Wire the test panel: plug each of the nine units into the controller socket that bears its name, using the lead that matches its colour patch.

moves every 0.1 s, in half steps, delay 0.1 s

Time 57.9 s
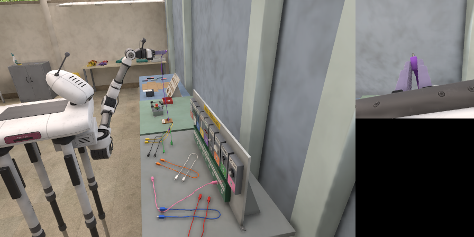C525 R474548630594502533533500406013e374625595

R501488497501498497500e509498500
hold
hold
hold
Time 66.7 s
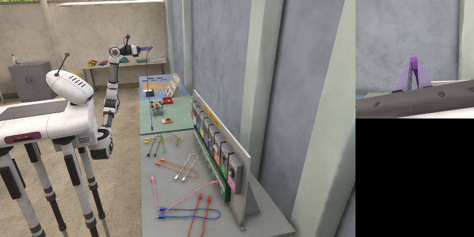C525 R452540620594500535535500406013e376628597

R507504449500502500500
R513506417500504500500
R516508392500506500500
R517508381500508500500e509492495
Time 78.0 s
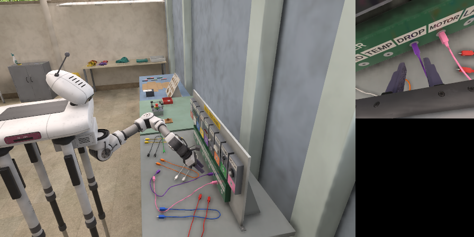C525 R523697500560580498496501400040e441651579

R455500539507562530500
R459502537507564521503
R462502536506566512500
R464502535506568508500
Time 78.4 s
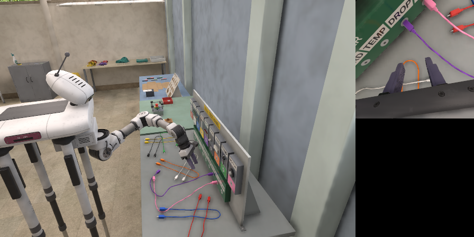C525 R513696507538591482456500410043e433653587

R466502534505568506500
R467500531505568504500
R467500528504568503500
R466502529504568503500
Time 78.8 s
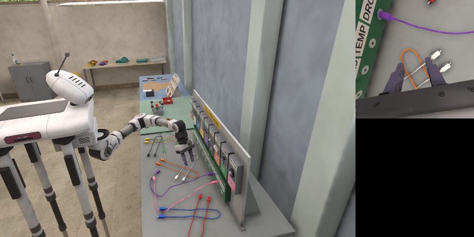C525 R506696514522593471420500440043e427659591

R468502530503570501500
R468500530503570501500
R468500530501568502500
R469500527501568502500
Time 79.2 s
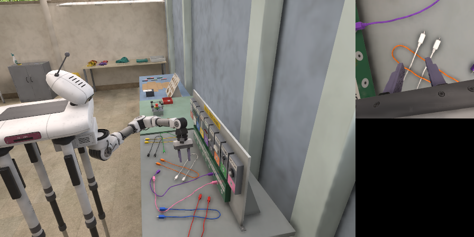C525 R499696520506594466401500485043e426663593

R469502527500568500500
R469500527500568500500
R468500530500568500500e498484501
R468500530498568501500e492448502
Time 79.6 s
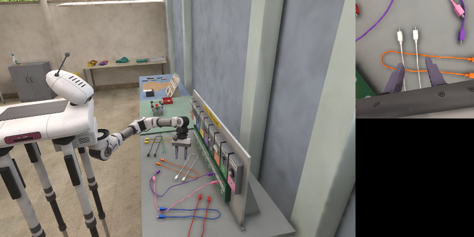C525 R493696526489594467405500532043e426666593

R468500530499568503500e492428497
R467500533499568503500e495436494
R467498533497568504500e495436491
R466500534496568505500e493434490
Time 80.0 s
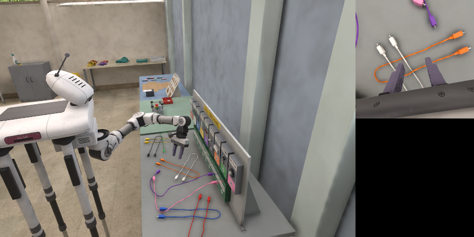C525 R487697531475593474427500568043e425655592

R466500534497568506500e496446488
R466500534497568508500e500456487
R464500535498568513500e502466487
R460500539498564522500e508484489
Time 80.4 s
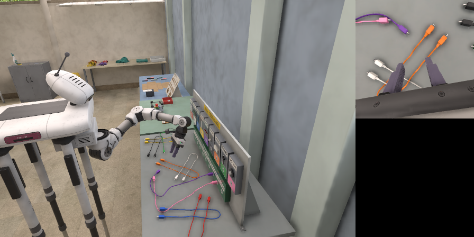C525 R479697539461591489472500596043e423644590

R456500541500560530500e515500490
R455506544503554537500e519486481
R456514541507548539500e523454466
R463526533509538534500e522454464
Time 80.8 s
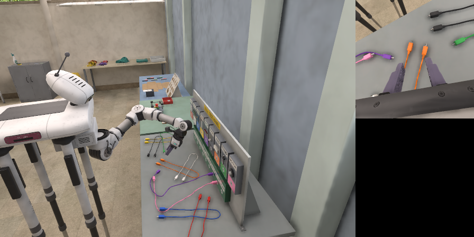C525 R470697547443582508515500599043e426641588

R475536522507526521500e518484479
R486536512503516510500
hold
hold
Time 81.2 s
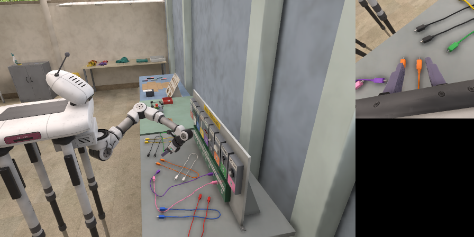C525 R465703552433571524534500594043e429636583

hold
hold
R496522505500500500484
R490544507500502500500
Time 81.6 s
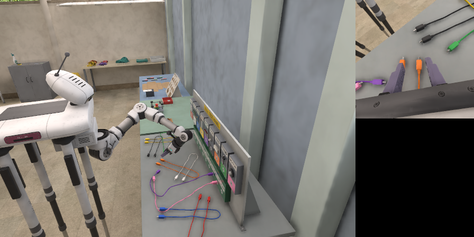C525 R464704552434571525535500594043e429637584

R488556506
R489554506
R491548505500502500500
R495538503e504514503
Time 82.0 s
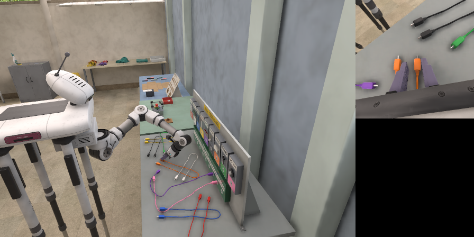C525 R462714553434570525536500593027e430642586

R498522501
hold
R500508500499500498473
hold
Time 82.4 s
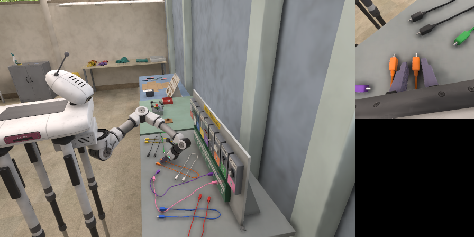C525 R462718554434570526537500593027e431644586

hold
hold
R498508501
hold
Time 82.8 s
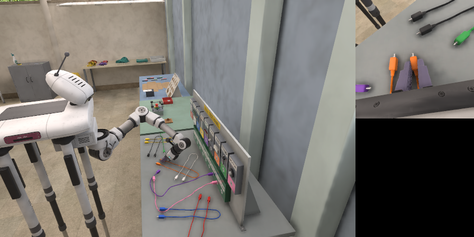C525 R462718554434570526537500593013e430644586

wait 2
R478496498500496500500
R456482494500490500500
R436460486500480500500
R434444478500470500500
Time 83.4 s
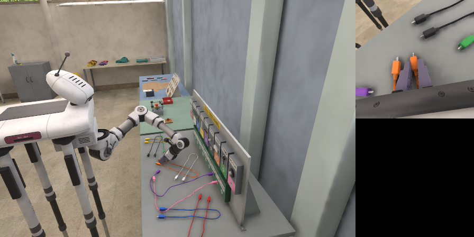C525 R459717553434570525535500593013e427642587

R451436471500454500500e444452513
R473434466500442500500e450454508
R499438464498434501500e459480512
R517442464498432501500e465502519
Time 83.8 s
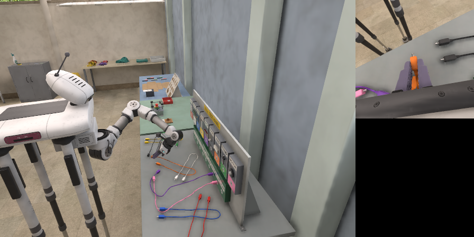C525 R447705548430571504506499600013e416633590

R524448465498430501500e466504518
R526450464500432500500e463508519
R528454463500432500500e461520525
R530458462498432501500e458522524
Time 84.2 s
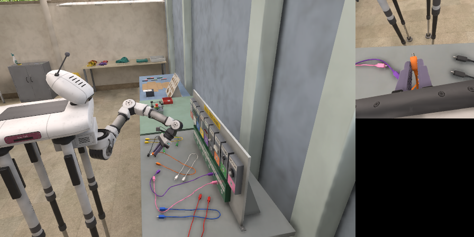C525 R452693540436571471459500591013e409633594

R532462458498432501500e457520522
R535466455500432500500e457522522
R538472451500432500500e457526522
R538476451497432499500e456508514
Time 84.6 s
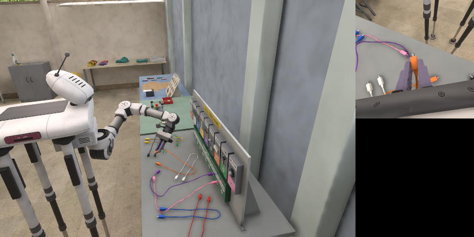C525 R457686533453571447425500566013e400638598

R541480449499432498500e458506511
R543482448500432500500e462502509
R544486446500432500500e465486502
R546490445500432500500e471486501
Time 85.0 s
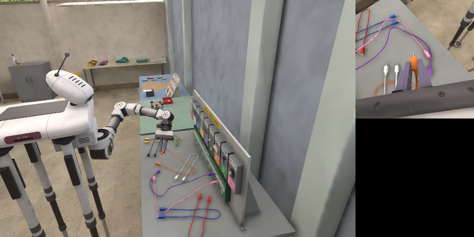C525 R467681521487571431402500518013e392639601

R545492443499432498500e481490499
R546496442499430498500e493486495
R548496441499430498500e504460482
R548498441502434499500e516430467
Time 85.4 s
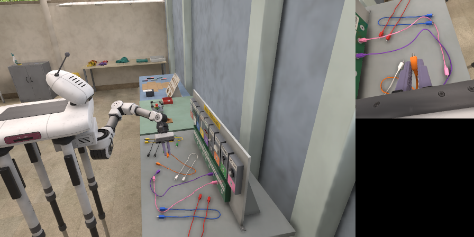C525 R476679510521571432404500470013e389636600

R543500448502442499500e520410451
R535502455502452499500e522408443
R531502459499456498500e531434452
R531504459500456500500e552468466
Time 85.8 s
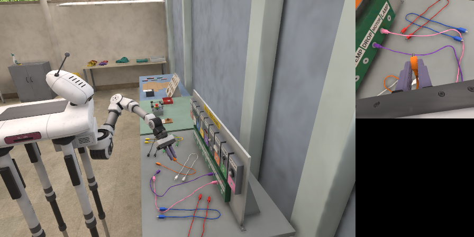C525 R485679500546571447425500434013e393621592

R534504457500456500500e571492472
R536504456500454500500e586498466
R543506448499446498500e611500449
R552508439499438498500e639510425
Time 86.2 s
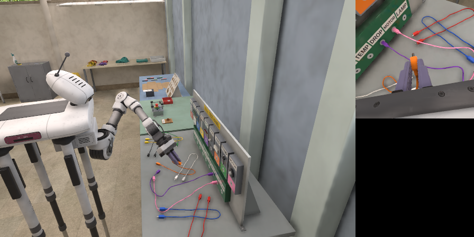C525 R492680491560571463448500415013e406617585

R561514427499432498500e662530400
R563520422500432500500e667550379
R565538417500442500500e660584374
R567556416500456500500e639610378
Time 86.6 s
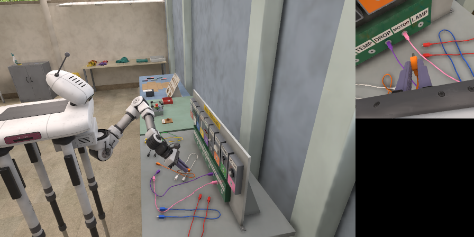C525 R504682478570571492489500401013e437622567

R569572425500470500500e602600393
R572576440502482499500
R574568464502490499500
R575556484500492500500
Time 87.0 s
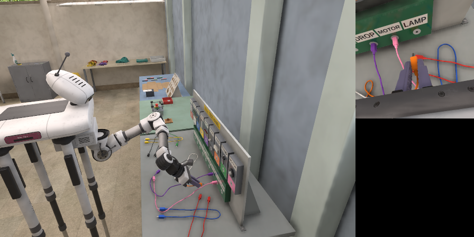C525 R518695462570571509513500401013e459640545

R569542498498494501500
R557530506500496500500
R536518508500496500500
hold
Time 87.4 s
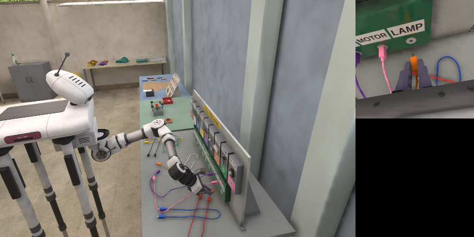C525 R532703460570570512517500402013e463647538

R503502501
hold
R501500502
R508502503
R521502505500502500500
